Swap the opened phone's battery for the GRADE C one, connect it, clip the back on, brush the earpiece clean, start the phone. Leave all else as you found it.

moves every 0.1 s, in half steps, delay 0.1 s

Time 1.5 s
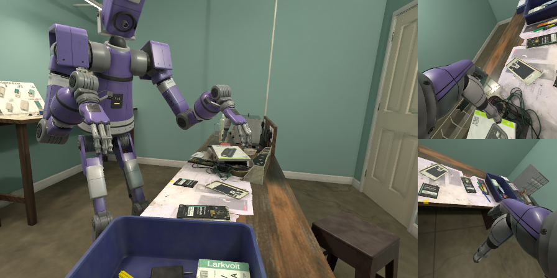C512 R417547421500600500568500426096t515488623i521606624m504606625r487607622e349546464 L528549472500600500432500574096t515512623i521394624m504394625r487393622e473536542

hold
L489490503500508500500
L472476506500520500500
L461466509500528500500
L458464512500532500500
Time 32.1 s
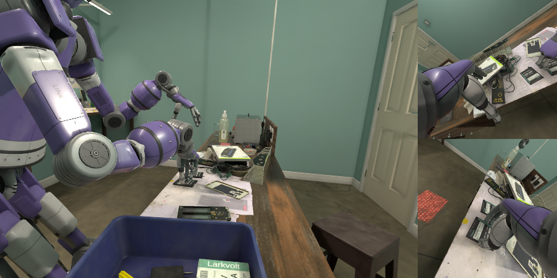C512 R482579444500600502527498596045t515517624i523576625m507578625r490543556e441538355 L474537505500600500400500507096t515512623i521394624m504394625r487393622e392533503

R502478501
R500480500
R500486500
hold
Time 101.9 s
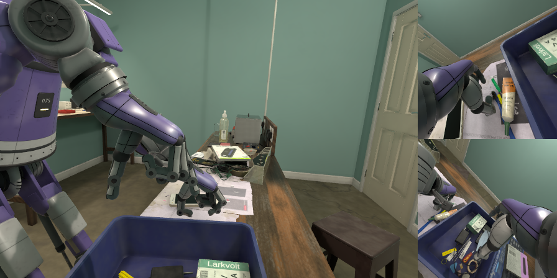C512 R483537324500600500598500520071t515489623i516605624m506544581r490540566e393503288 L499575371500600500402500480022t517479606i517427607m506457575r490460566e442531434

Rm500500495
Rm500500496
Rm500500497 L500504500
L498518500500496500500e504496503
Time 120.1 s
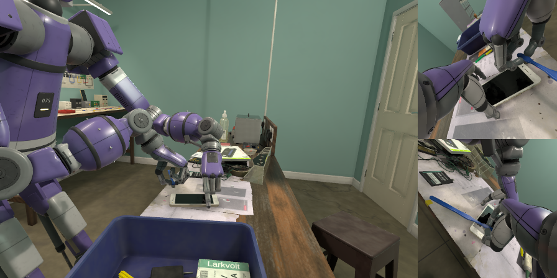C512 R476573408500600500597500524000t518537606i519559607m506545562r490543556e406543346 L503580410500600499489501599061t515505624i515401625m506456574r490460566e441531474

hold
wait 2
Lt500494500i500506500
Lt501490499i500512495
Lt501490497i500508498
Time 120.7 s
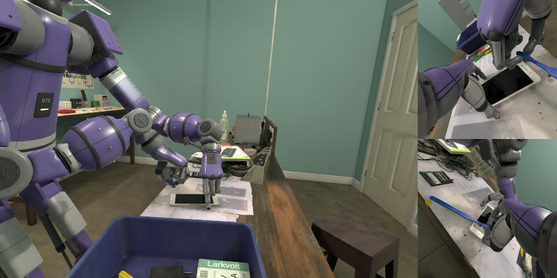C512 R477573408500600500597500524000t518537606i519559607m506545562r490543556e406543346 L503581410500600499489501599060t515504624i515403625m506456574r490460566e441531474

L500500500t500491501i500506501m500500499r500500499
Lt500490502i500507504m500500497r500500497
Lt500492502i501509502
Lt500491500i501510500m500500497r500500497
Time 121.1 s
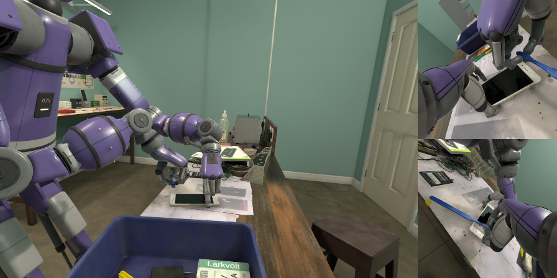C512 R477573408500600500597500524000t518537606i519559607m506545562r490543556e406543346 L503581410500600499489501599048t515496624i515411625m506456573r490460565e441531474

Lm500500497r500500497
Lm500500497
Li500508500m500500497r500500497
hold
R500510500 Lm500500497r500499497
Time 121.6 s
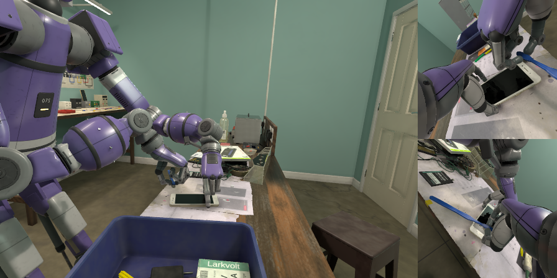C512 R476573408500600500597500524000t518537606i519559607m506545562r490543556e406543346 L503581410500600499489501599047t515496624i515411625m506456568r490460560e441531474

R500528500
R500538500e493500493
R500538500 Lt501491500i501509500m500500497r500499498
R500530500
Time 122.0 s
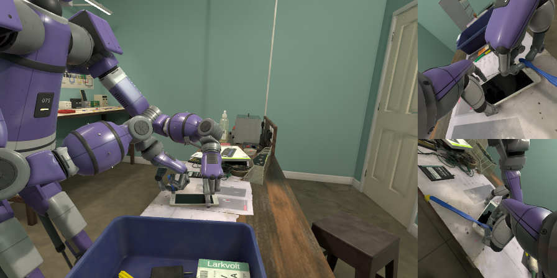C512 R477578408500600499597500524000t518537606i519559607m506545562r490543556e405543345 L503581410500600499489501599047t515496624i515411625m506456566r490459557e441531474

R500520500
R500512500 Li500508500m500499499r500499499
R500512500
R500510500
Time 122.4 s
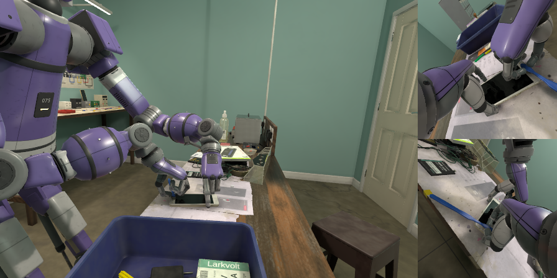C512 R477582408500600500597500524000t518537606i519559607m506545562r490543556e404544345 L503581410500600499489501599047t515496624i515411625m506456563r490457556e441531474

hold
Ri500494497
hold
hold
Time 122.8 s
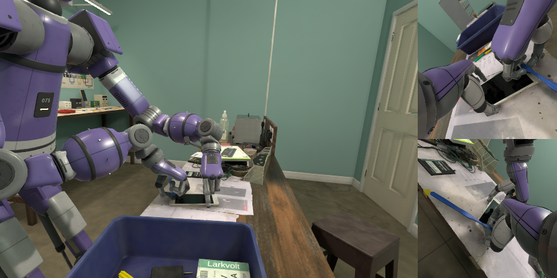C512 R477583408500600500597500524001t518536606i519559606m506545562r490543556e404544345 L502581410500600499489501599048t515496624i515411625m506455563r490457555e441531474

R501504490
R500504484
R499504494
R499504508
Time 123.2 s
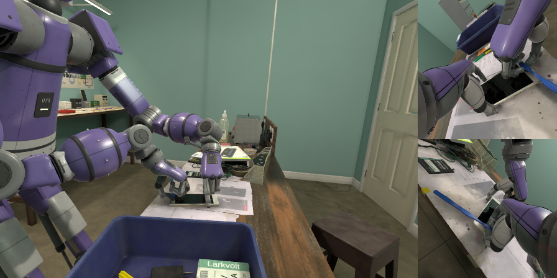C512 R477583406500600500597500524001t518536606i518559606m506545562r490543556e404544344 L503581410500600499489501599048t515496624i515411625m506455563r490457555e441531474

R498504518
R496504519
R497504506
R499504492
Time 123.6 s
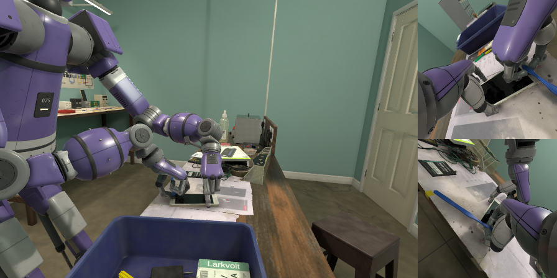C512 R476583409500600500597500524001t518536606i518559606m506545562r490543556e404544346 L503581410500600499489501599048t515496624i515411625m506455563r490457555e441531474

R502504482
R502504480
R501504492
R499504506
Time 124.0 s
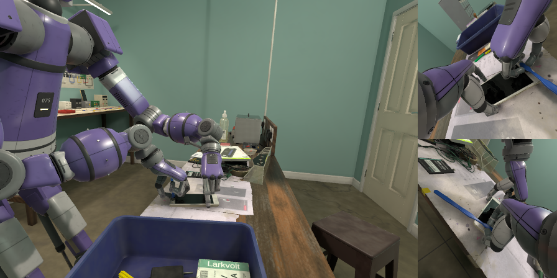C512 R477583406500600500597500524001t518536606i518559606m506545562r490543556e403544344 L503581410500600499489501599048t515496624i515411625m506455563r490457555e441531474

R498504514
R496504517
R497504508
R500504496
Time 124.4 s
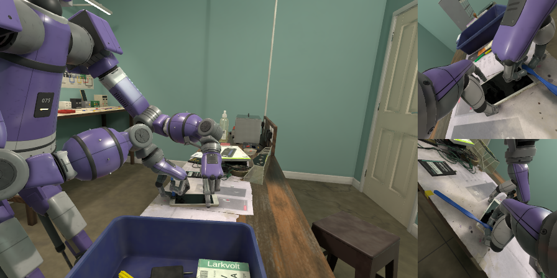C512 R477583409500600500597500524001t518536606i518559606m506545562r490543556e404544346 L503581410500600499489501599048t515496624i515411625m506455563r490457555e441531474

R500504486
R502504480
R501504490
R500504502
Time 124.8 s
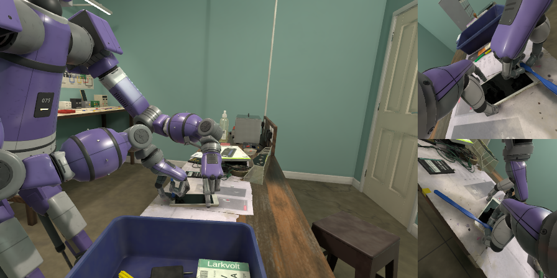C512 R477583407500600500597500524001t518536606i518559606m506545562r490543556e403544345 L503581410500600499489501599048t515496624i515411625m506455563r490457555e441531474

R498504512
R496504517t501507497i501494498
R497504510
R500504498
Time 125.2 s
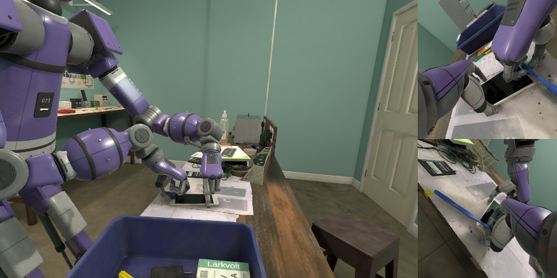C512 R477583409500600500597500524001t518536606i518559607m506545562r490543556e403544346 L503581410500600499489501599048t515496624i515411625m506455563r490457555e441531474

R501504488
R502504482
hold
R500504498
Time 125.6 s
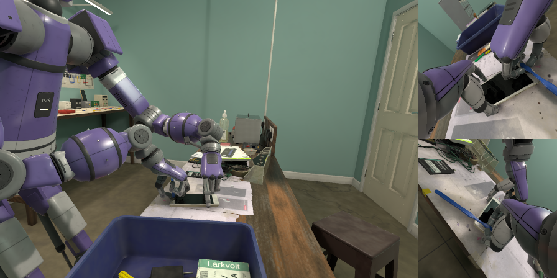C512 R477583407500600500597500524001t518536606i518559607m506545562r490543556e403544345 L503581410500600499489501599048t515496624i515411625m506455563r490457555e441531474

R497504510
R496504517
hold
hold
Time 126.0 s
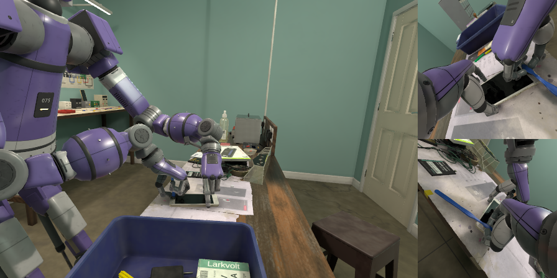C512 R477583409500600500597500524001t518536606i518559607m506545562r490543556e403544346 L503581410500600499489501599048t515496624i515411625m506455563r490457555e441531474

hold
R501504492e504498487
R502504484
hold
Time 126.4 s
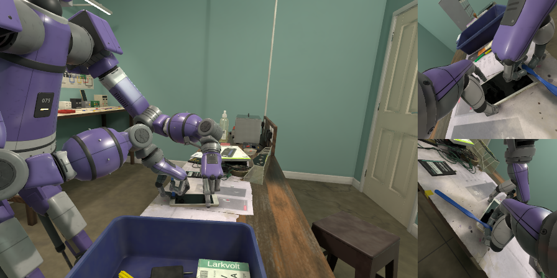C512 R477583408500600500597500524000t518537606i518559607m506545562r490543556e404544346 L502581410500600499489501599048t515496624i515411625m506455563r490457555e441531474

hold
R499504504
R498504512
R498504512
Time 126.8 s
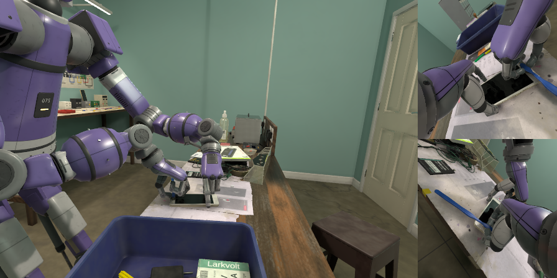C512 R477583408500600500597500524000t518537606i518559607m506545562r490543556e404544345 L503581410500600499489501599048t515496624i515411625m506455563r490457555e441531474

hold
R499504494
R500504486
R500504484
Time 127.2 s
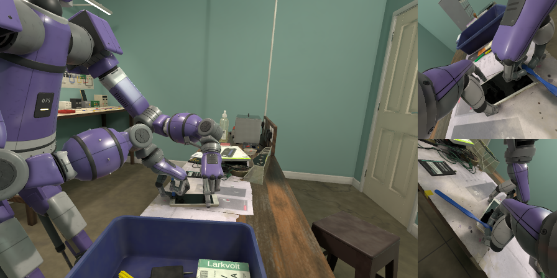C512 R477583408500600500597500524000t518537606i518559607m506545562r490543556e404544346 L503581410500600499489501599048t515496624i515411625m506455563r490457555e441531474

hold
R498504502
R498504512
R498504514
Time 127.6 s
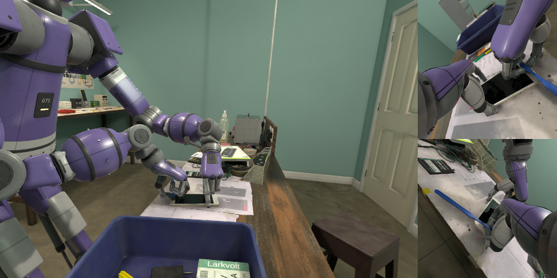C512 R477583407500600500597500524000t518537606i518559607m506545562r490543556e404544344 L503581410500600499489501599048t515496624i515411625m506455563r490457555e441531474

R499504510
R500504498
R500504486
R500504482 Lt499491500i501509500
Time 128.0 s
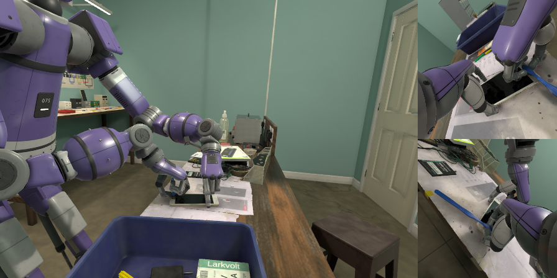C512 R477583408500600500597500524000t518537606i518559607m506545562r490543556e404544346 L503581410500600499489501599048t515496624i515411625m506455563r490457555e441531474

R501504488
R500504500
R499504510
R498504516
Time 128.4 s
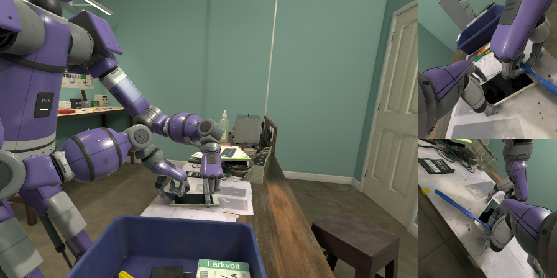C512 R477583407500600500597500524000t518537606i518559607m506545562r490543556e404544344 L502581410500600499489501599048t515496624i515411625m506455563r490457555e441531474

R498504514
R498502502
R499500490
R501490488
